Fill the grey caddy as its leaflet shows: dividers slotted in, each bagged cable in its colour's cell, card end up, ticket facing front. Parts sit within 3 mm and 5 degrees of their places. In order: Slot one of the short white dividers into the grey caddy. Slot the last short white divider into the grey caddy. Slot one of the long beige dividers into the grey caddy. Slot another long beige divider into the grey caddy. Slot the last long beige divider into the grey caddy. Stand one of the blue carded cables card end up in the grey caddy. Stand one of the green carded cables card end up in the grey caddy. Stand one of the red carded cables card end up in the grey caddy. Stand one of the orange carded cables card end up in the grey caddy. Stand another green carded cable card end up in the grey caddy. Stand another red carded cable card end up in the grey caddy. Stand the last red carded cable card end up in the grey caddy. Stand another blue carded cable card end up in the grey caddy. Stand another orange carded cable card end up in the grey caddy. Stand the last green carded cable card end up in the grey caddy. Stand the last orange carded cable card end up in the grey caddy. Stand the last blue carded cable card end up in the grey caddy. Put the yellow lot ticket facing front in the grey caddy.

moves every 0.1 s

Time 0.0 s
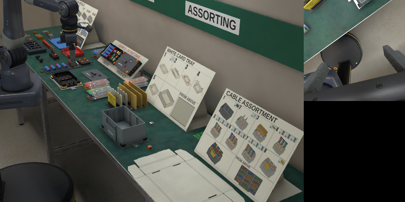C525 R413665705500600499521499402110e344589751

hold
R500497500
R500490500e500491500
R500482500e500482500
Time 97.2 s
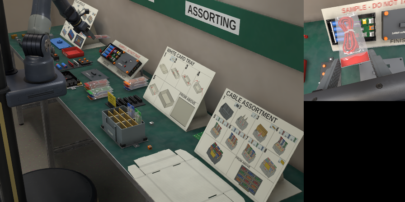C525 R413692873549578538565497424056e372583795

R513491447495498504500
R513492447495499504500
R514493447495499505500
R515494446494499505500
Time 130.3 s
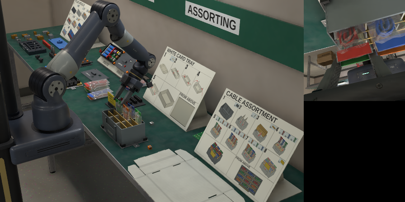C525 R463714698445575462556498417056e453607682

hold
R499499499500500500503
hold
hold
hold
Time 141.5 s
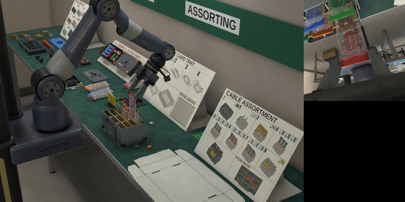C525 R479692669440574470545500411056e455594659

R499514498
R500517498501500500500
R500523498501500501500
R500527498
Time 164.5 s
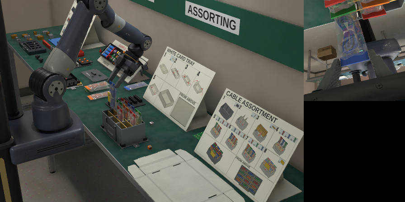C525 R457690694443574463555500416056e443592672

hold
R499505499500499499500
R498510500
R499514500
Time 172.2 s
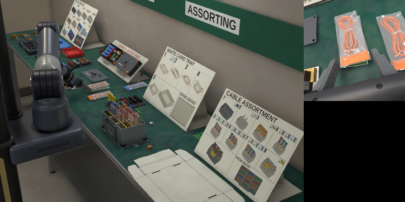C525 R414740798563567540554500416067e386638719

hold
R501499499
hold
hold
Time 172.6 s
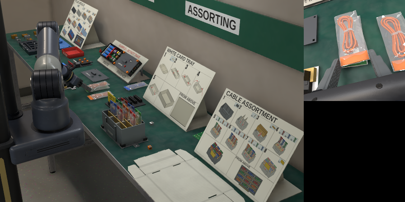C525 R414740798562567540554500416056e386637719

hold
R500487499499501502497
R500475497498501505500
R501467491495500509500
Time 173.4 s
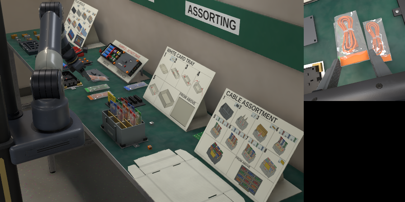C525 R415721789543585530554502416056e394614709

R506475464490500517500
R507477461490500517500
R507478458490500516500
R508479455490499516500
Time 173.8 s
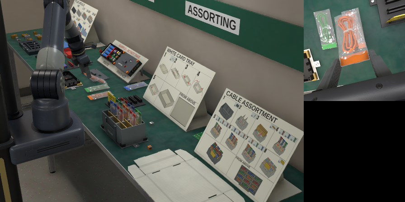C525 R418710771518597515554504416056e403599699

R508481453490499516500
R509482451490499517500
R509482448489499517500
R510483446489499516500
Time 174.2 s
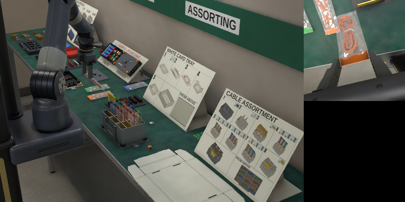C525 R422702750493600501554505416056e411590687

R510484446490499514500
R512484445491499514500
R512485446491499513500
R513486446491500512500
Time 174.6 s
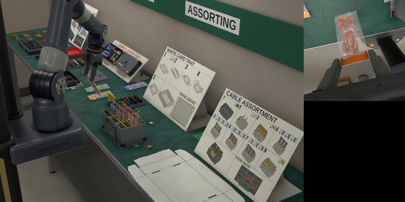C525 R426696727474596489554505416056e417584676

R514486446491500511500
R515486445492500510500
R516487446493500510500
R516488447493501509500
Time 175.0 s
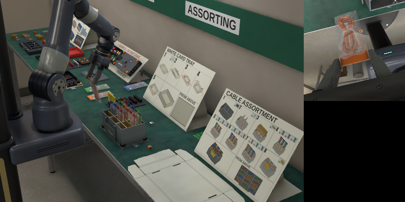C525 R433690704459589480553505415056e422580666

R518488447493501508500
R520488448493501507500
R521488450494501506500
R524489450494501506500
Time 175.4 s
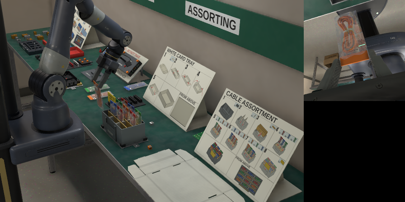C525 R441685682450583474551504414056e425578657

R526489452495502505500
R531489456495502505500
R535489460495502504500
R542492470496502503500
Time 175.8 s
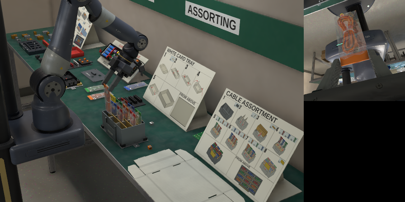C525 R455681664443577471547502412056e432579651

R546496482496502503500
R543507498496502503500
R536518511
R523524511
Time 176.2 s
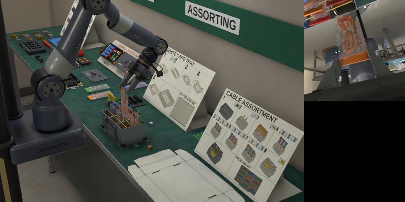C525 R472685664440574470545501411056e447586654

R510524506499500500500
R502515502
R500505500
hold
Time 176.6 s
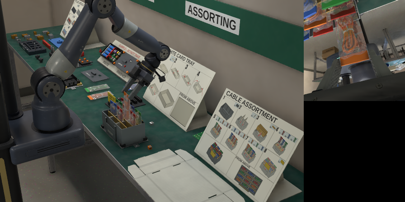C525 R474690665440574470545500411056e452591657

hold
R499503498500500499500
R498508497
R498513498501500499500
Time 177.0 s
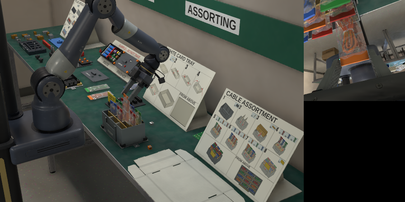C525 R473693665440574470545500411056e452591657

R500518499
R500523498501500501500
R500526498
R500527498
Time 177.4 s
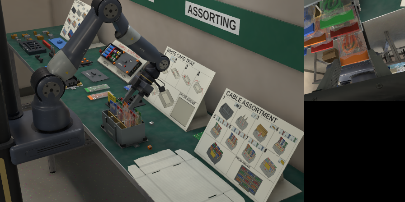C525 R473704664440574471545501411056e457596658

R500525499
R499521499
R499516500
R499511500
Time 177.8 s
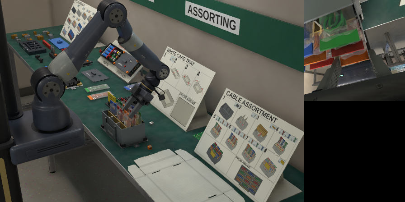C525 R473712664440574471545501411056e462601660

R500506500
R500503499
hold
hold
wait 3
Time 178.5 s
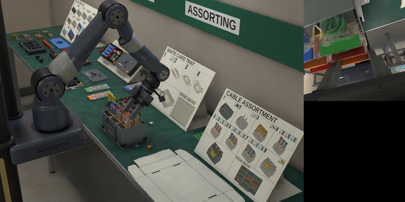C525 R474714664440574471545501411056e463602661

hold
R498500500
hold
R499499499
R500499499
R500499499501500500503
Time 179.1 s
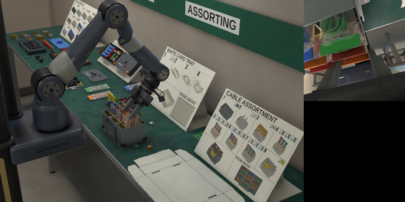C525 R473714664440574471545501411056e463602661

hold
hold
hold
R499498499
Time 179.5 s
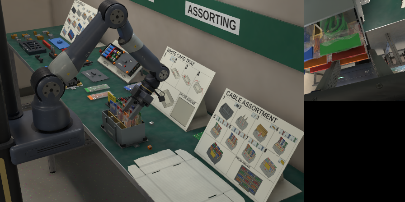C525 R473714664440575471545502411059e463602661

R499489499
R499480500
R499478501500500499500
R497481505501500498500
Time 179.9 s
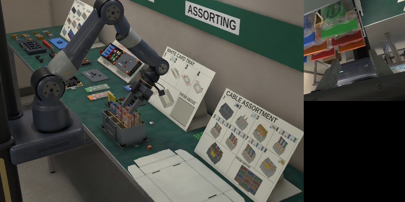C525 R473706665441575472545501411059e459598659

R490489517502500495500
R483496531503500491500
R478501541504500488500
R475502545505501487500
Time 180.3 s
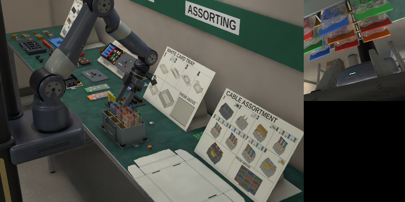C525 R466705680452584475545499411059e449592663

R474503546505501486500
R474504547505501485500
R475506547505501484500
R475506545505501484500
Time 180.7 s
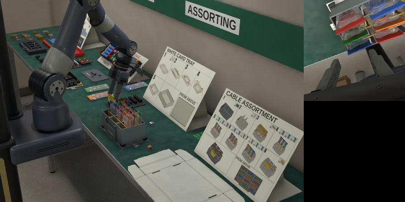C525 R455707701473594481543495410059e436587670

R475507546506501484500
R475509545506501484500
R475511545506500483500
R475512545507499483500
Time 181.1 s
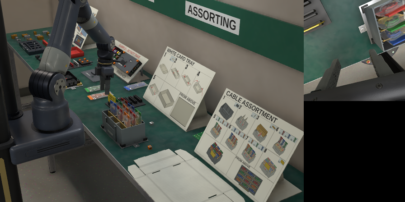C525 R444711721498599489541491409059e424587678

R476513544507499483500
R475513544508499483500
R475514544509499484500
R475515544509498484500
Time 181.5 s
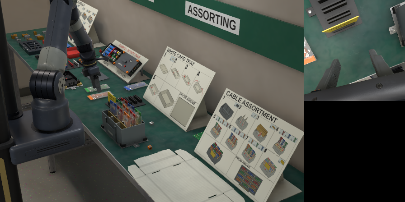C525 R433717741523597500540491409059e412592689

R475516543509498485500
R474516543509498486500
R474515543510498487500
R475515543510499487500
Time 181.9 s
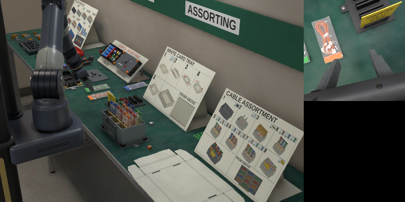C525 R422724761542590514541494409059e400602701

R475515544509499487500
R474514545509498487500
R475512544509498488500
R475512544509499489500
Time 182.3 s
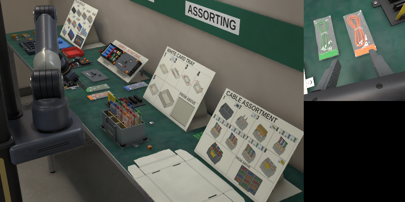C525 R410730781557578525542498409059e387618711

R478511541508500489500
R482509536506500490500
R491507525504500493500
R500506513503499496500
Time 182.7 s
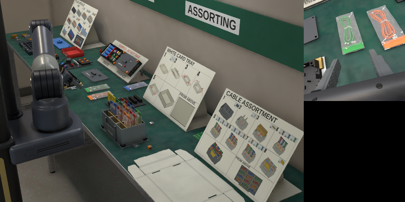C525 R404734795567568531542500409059e379635717

R503504505
R502501501501500499500
hold
hold
hold
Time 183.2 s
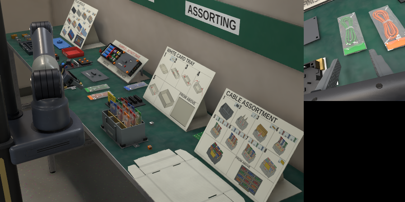C525 R404735795567567532542500409059e379637717

hold
R501499499
R502499499
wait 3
R506505502500499500508
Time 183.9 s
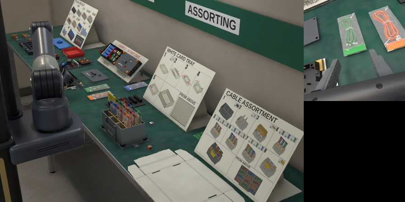C525 R405735795567567532542500409059e379637718

R512510505500498500500
R515513506
R514512506500499500500
R513511505500499500500
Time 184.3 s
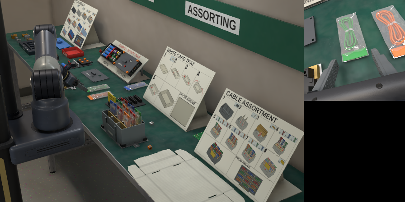C525 R410740798567567533544500410067e383642720

R510509505
R506506503
hold
hold
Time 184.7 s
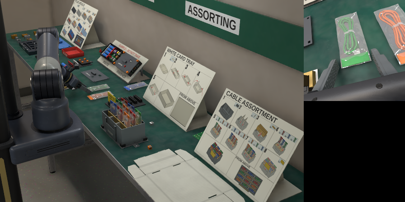C525 R413743800567567533545500411067e384645721

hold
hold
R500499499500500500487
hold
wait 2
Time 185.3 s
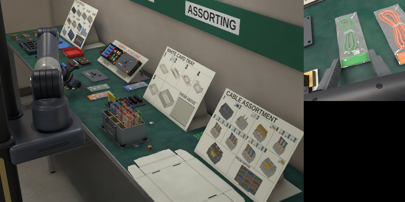C525 R413743800567567533545500411056e384645720

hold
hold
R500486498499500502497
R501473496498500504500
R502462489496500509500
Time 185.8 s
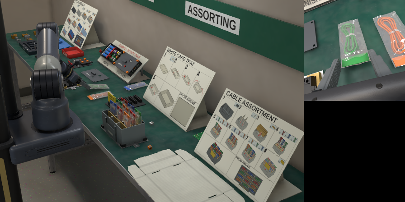C525 R413736798564570532545500411056e385638719

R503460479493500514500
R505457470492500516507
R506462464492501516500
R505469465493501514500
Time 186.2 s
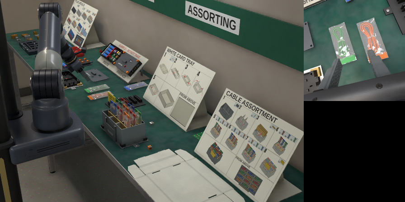C525 R415719786546586524545501411053e393615710

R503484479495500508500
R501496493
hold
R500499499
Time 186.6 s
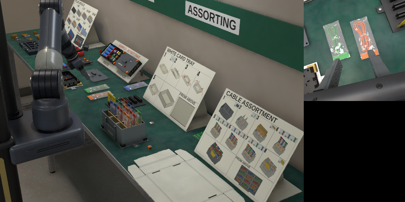C525 R415717782542588521545500411053e395609706

hold
R498504501501499498513
R493512504504498494500
R489518506506497491500
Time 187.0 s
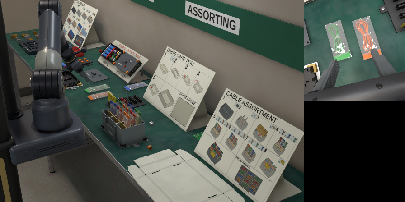C525 R414719784545586524546500411065e393611708

R488521507506497490500
R488522508506496489500
R487522508507496489500
R487521507507497489500
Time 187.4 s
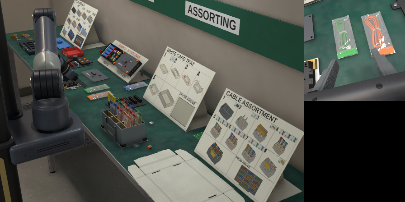C525 R408730788558574535551500414066e385621713

R489518506506497490500
R492512504504497494500
R497505501
R500500500501500499500
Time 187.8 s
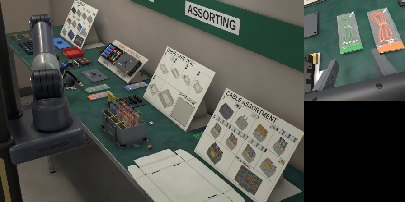C525 R405735789562567540554500416066e380629715

hold
hold
R504504504
R508508509500502500500
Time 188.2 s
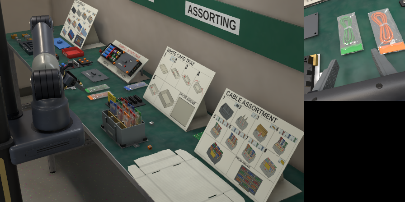C525 R406736791563567540553500415066e380630715

R510510511
R510509510499502500500
R510509508
R510509507
